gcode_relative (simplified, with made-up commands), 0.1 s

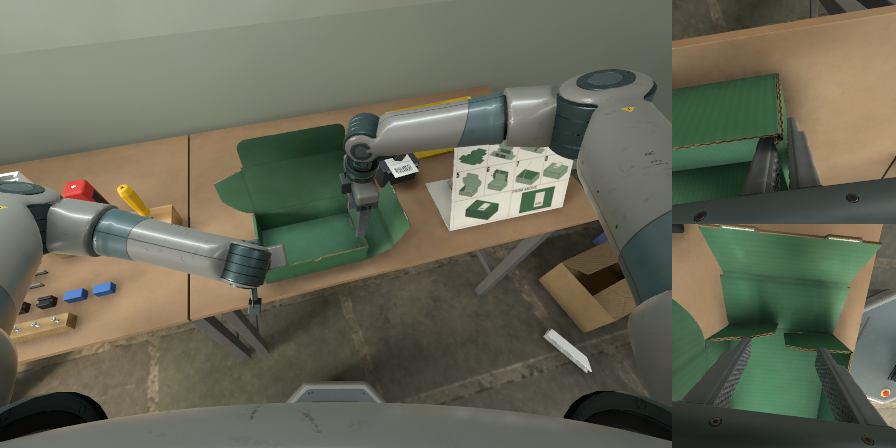R 576 -53 91, -1 0 -100, -98 -21 1, 76. L 488 186 35, 48 13 -87, -26 97 0, 9. Base. Head 0 56. Camera 127 1 737, 55 0 -83, 0 -100 0

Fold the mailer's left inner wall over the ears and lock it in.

T1 G91 G1 X-5.9 Y7.2 Z7.9 A0.2 B0.7 C-6.9 S75.7
T2 G91 G1 X0.0 Y0.0 Z0.0 A0.0 B0.0 C0.0 S0.0
